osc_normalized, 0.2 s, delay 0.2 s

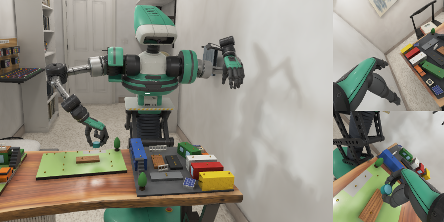R 402 -293 852, -1 0 -100, -23 97 0, 27, tips 15 26 124, 24 68 125, 6 67 125, -10 42 56, -22 42 51. L 360 328 1126, 0 -1 -100, -100 1 0, 96, tips 15 12 123, 21 -106 124, 4 -106 125, -13 -107 122, -28 -104 102. Base. Camera 1654 -231 1336, -95 19 -25, 19 98 5

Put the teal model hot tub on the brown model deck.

[0.025, -0.101, -0.075, -0.001, -0.002, -0.052, 0.74, 0.000, 0.000, 0.000, 0.000, 0.000, 0.000, 0.000, 0.000, 0.000, 0.000, 0.000, 0.000, 0.000, 0.000, 0.000, 0.000, 0.000, 0.000, 0.000, 0.000, 0.000, -1.00, 0.000, 0.000, 0.000, 0.000, 0.000, 0.000, 0.000, 0.000, 0.000, 0.000, 0.000, 0.000, 0.000, 0.000, 0.000, 0.000, 0.000, 0.000]
